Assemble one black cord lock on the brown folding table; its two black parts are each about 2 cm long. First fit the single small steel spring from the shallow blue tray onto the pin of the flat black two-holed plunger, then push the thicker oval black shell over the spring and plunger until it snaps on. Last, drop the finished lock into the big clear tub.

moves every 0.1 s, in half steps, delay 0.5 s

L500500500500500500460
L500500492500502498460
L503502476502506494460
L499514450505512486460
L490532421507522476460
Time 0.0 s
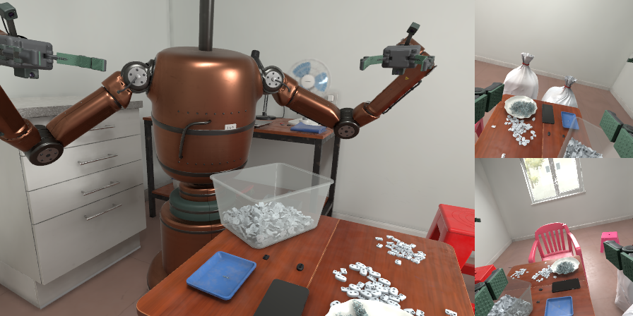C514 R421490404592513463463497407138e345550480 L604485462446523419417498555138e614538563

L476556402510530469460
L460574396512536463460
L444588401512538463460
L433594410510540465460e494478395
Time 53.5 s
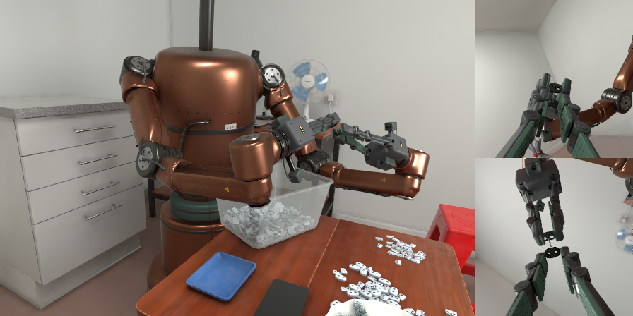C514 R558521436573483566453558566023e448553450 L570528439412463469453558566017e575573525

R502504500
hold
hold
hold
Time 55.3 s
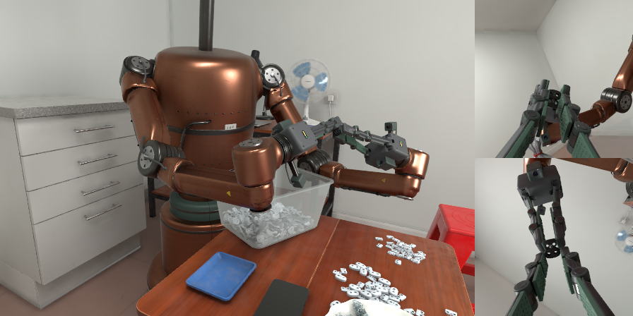C514 R559523435573483566453558566023e449552450 L570528439412463469453558566017e575573525

R500502500
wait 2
R498498500
R498496502
hold
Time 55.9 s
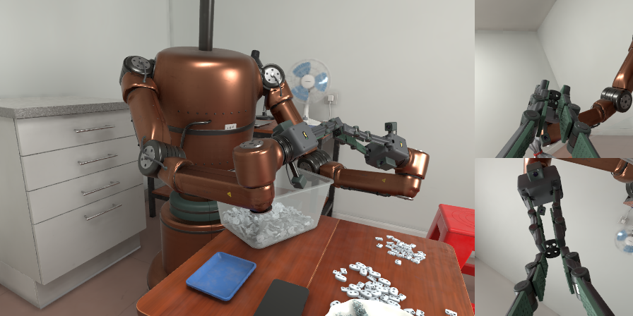C514 R559523435573483567453558566023e450552450 L570528439412464469453558566017e575573525

hold
R498498500
hold
hold
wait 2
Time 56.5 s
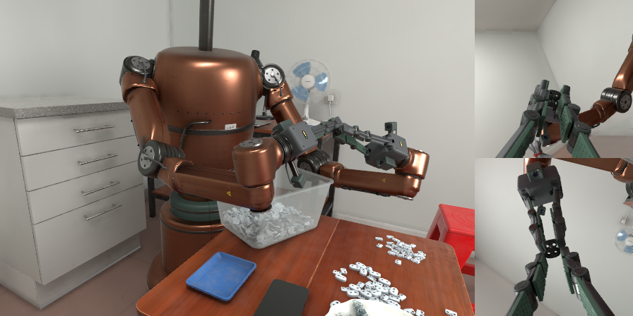C514 R559523435573483566453558566023e449552450 L570527439412463469453558566017e575573525

R500498502
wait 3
R498498502
hold
hold
R500500500
R500502500
R502502500
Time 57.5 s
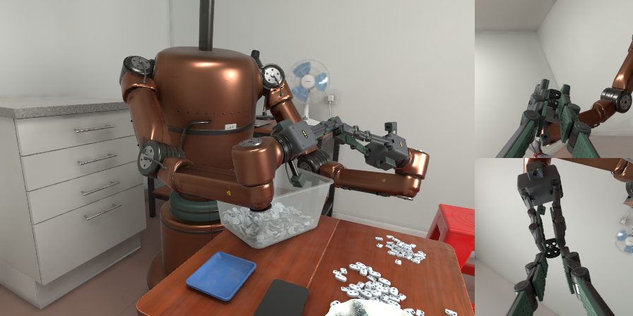C514 R559523435573483566453558566023e449552450 L570528439412463469453558566017e575573525

R502502500
R502502498
hold
hold
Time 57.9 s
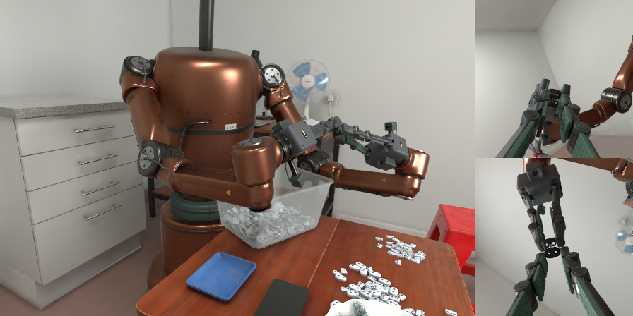C514 R559523435573483566453558566023e449552450 L570528439412463469453558566017e575573525

hold
R498498502
R496494502
hold
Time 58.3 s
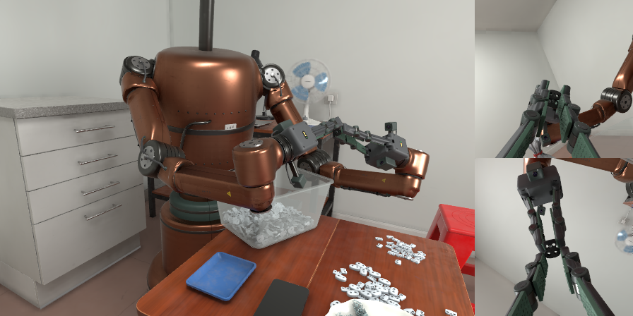C514 R559523435573483567453558566023e450552450 L570528439412463469453558566017e575573525

hold
hold
hold
hold
hold
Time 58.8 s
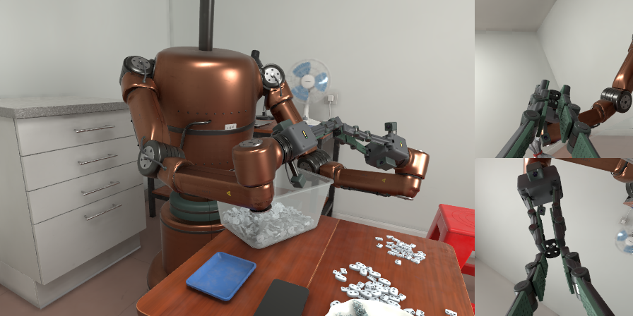C514 R559523435573483566453558566023e449552450 L570528439412463469453558566017e575573525

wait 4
R500500502
hold
R500502500
hold
R500502500
R500502500
hold
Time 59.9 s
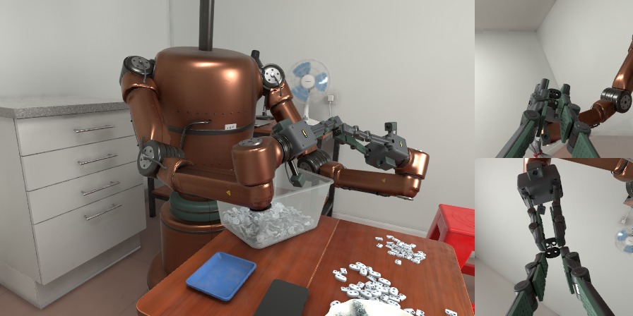C514 R559523435573483566453558566023e449552450 L570528439412463469453558566017e575573525

R500502498
hold
hold
R500500500
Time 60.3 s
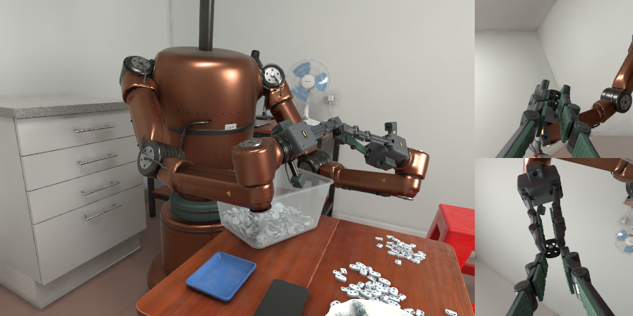C514 R559523435573483566453558566023e449552450 L570528439412463469453558566017e575573525

hold
hold
R498498502
R498496502
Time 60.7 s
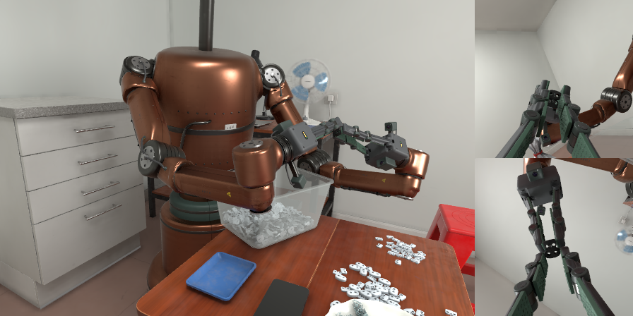C514 R559523435573483567453558566023e449552450 L570528439412464469453558566017e575573525

hold
R498496502
hold
hold
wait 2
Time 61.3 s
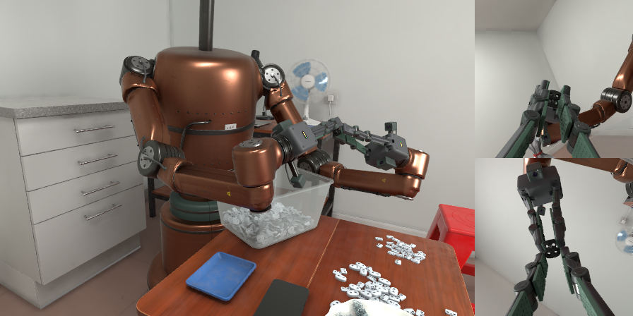C514 R559523435573483566453558566023e449552450 L570527439412463469453558566017e575573525

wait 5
R498500500
hold
R500500498
R500500498
R502502498
hold
R500502500
hold
